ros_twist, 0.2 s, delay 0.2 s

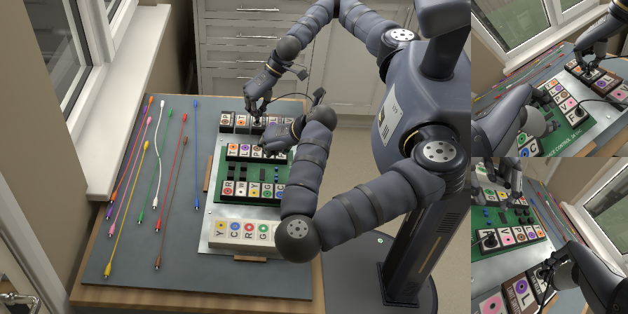R 452 -180 85, 0 1 -100, 83 56 1, 0, tips 15 37 124, 24 53 126, 6 46 124, -10 41 59, -22 40 54. L 390 -4 108, -5 -25 -97, -98 19 0, 22, tips 15 -28 125, 24 -66 125, 6 -66 125, -10 -40 66, -21 -40 59. Base. Camera 445 889 977, 5 -70 -71, -100 -8 1

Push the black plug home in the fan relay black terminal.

right_twist: {linear: {x: 0.006, y: -0.008, z: -0.012}, angular: {x: 0.00, y: 0.00, z: 0.00}}
right_gripper: {position: 0.000}
right_thumb: {thumb_x: 0.000, thumb_y: 0.000, thumb_z: 0.000}
right_index: {index_x: 0.000, index_y: 0.000, index_z: 0.000}
right_middle: {middle_x: 0.000, middle_y: 0.000, middle_z: 0.000}
right_ring: {ring_x: 0.000, ring_y: 0.000, ring_z: 0.000}
right_little: {little_x: 0.000, little_y: 0.000, little_z: 0.000}
left_twist: {linear: {x: 0.000, y: 0.000, z: 0.000}, angular: {x: 0.00, y: 0.00, z: 0.00}}
left_gripper: {position: 0.023}
left_thumb: {thumb_x: 0.000, thumb_y: 0.000, thumb_z: 0.000}
left_index: {index_x: 0.000, index_y: 0.000, index_z: 0.000}
left_middle: {middle_x: 0.000, middle_y: 0.000, middle_z: 0.000}
left_ring: {ring_x: 0.000, ring_y: 0.000, ring_z: 0.000}
left_little: {little_x: 0.000, little_y: 0.000, little_z: 0.000}
cmd_vel: {linear: {x: 0.000, y: 0.000}, angular: {z: 0.00}}
